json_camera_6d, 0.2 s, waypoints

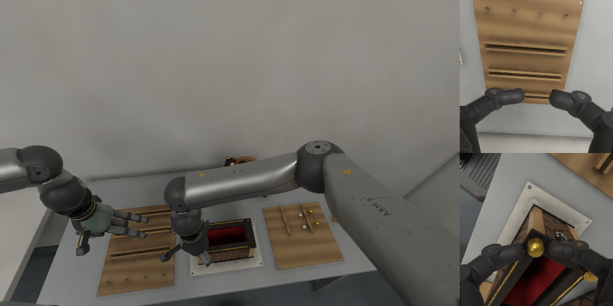R -102 308 665, -1 67 75, -67 -56 49, 25, tips 0 -22 128, 23 102 130, 0 21 130, -23 100 131. L -354 239 623, 0 66 75, -99 9 -9, 25, tips 0 23 129, 23 -102 129, 0 -20 130, -23 -102 129. Base. Camera 828, 0 -66 -75
{"right": {"position": [-0.102, 0.308, 0.665], "rotation": [-0.745, 0.496, -0.447, -0.667, -0.558, 0.493], "gripper": 0.025, "thumb": [0.000, -0.022, 0.128], "index": [0.023, 0.102, 0.130], "middle": [0.000, 0.021, 0.130], "ring": [-0.023, 0.100, 0.131]}, "left": {"position": [-0.354, 0.239, 0.623], "rotation": [0.128, 0.741, -0.659, -0.992, 0.094, -0.087], "gripper": 0.025, "thumb": [0.000, 0.023, 0.129], "index": [0.023, -0.102, 0.129], "middle": [0.000, -0.020, 0.130], "ring": [-0.023, -0.102, 0.129]}, "base": [0.000, 0.000, 0.000]}

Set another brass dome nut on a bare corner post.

{"right": {"position": [-0.085, 0.290, 0.654], "rotation": [-0.688, 0.540, -0.484, -0.725, -0.516, 0.456], "gripper": 0.026, "thumb": [0.000, -0.023, 0.128], "index": [0.023, 0.102, 0.130], "middle": [0.000, 0.021, 0.130], "ring": [-0.023, 0.103, 0.129]}, "left": {"position": [-0.354, 0.239, 0.623], "rotation": [0.128, 0.742, -0.658, -0.992, 0.095, -0.087], "gripper": 0.025, "thumb": [0.000, 0.023, 0.129], "index": [0.023, -0.102, 0.129], "middle": [0.000, -0.021, 0.130], "ring": [-0.023, -0.102, 0.130]}, "base": [0.000, 0.000, 0.000]}
